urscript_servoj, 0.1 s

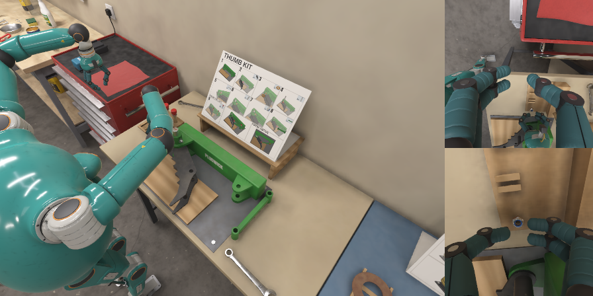R joints 100 11 -75 57 89 -87 70, 501 100 37, -1 -1 -100, 100 -7 -1, 21, tips 0 -20 130, 12 19 131, -12 18 131. L joints 110 94 -83 101 -70 96 31, 425 387 223, 0 0 -100, 100 -1 0, 23, tips 0 20 146, 12 -20 146, -12 -20 147. Torso joints 471. Base. Camera 81 -682 900, 49 44 -75, 67 -74 0
servoj([1.7540, 0.1934, -1.3134, 0.9870, 1.5493, -1.5245, 1.2150]) # right
rq_move(212) # right
set_thumb([0.000, -0.020, 0.130]) # right
set_index([0.012, 0.019, 0.131]) # right
set_middle([-0.012, 0.018, 0.131]) # right
servoj([1.9132, 1.6353, -1.4528, 1.7660, -1.2235, 1.6800, 0.5372]) # left
rq_move(209) # left
set_thumb([0.000, 0.020, 0.146]) # left
set_index([0.012, -0.020, 0.146]) # left
set_middle([-0.012, -0.020, 0.147]) # left
set_torso([0.471])
set_base([0.000, 0.000, 0.0000])

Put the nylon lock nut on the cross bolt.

servoj([1.7251, 0.1892, -1.3233, 0.9932, 1.5253, -1.4950, 1.2364]) # right
set_middle([-0.012, -0.019, 0.147]) # left
